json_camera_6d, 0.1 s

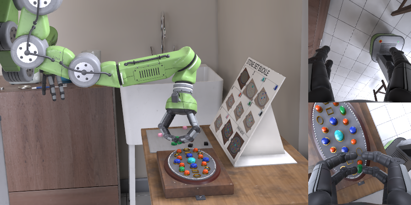R 72 121 1519, -10 98 -18, -96 -4 28, 6, tips 18 -11 131, 18 11 131, -18 12 131, -18 -12 131. L -440 -34 2213, 4 97 23, 48 18 -86, 126, tips 18 74 147, 18 -74 147, -18 -74 147, -18 74 147. Base. Camera 541, -4 -97 -23
{"right": {"position": [0.072, 0.121, 1.519], "rotation": [-0.271, -0.197, -0.942, -0.958, -0.042, 0.284], "gripper": 0.006, "thumb": [0.018, -0.011, 0.131], "index": [0.018, 0.011, 0.131], "middle": [-0.018, 0.012, 0.131], "ring": [-0.018, -0.012, 0.131]}, "left": {"position": [-0.440, -0.034, 2.213], "rotation": [0.875, -0.143, 0.463, 0.483, 0.182, -0.857], "gripper": 0.126, "thumb": [0.018, 0.074, 0.147], "index": [0.018, -0.074, 0.147], "middle": [-0.018, -0.074, 0.147], "ring": [-0.018, 0.074, 0.147]}, "base": [0.000, 0.000, 0.000]}

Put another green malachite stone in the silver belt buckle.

{"right": {"position": [0.097, 0.132, 1.469], "rotation": [-0.137, -0.207, -0.969, -0.990, 0.007, 0.138], "gripper": 0.006, "thumb": [0.018, -0.011, 0.131], "index": [0.018, 0.011, 0.131], "middle": [-0.018, 0.008, 0.129], "ring": [-0.018, -0.009, 0.129]}, "left": {"position": [-0.440, -0.034, 2.213], "rotation": [0.875, -0.142, 0.463, 0.483, 0.184, -0.856], "gripper": 0.126, "thumb": [0.018, 0.074, 0.147], "index": [0.018, -0.074, 0.147], "middle": [-0.018, -0.074, 0.147], "ring": [-0.018, 0.074, 0.147]}, "base": [0.000, 0.000, 0.000]}
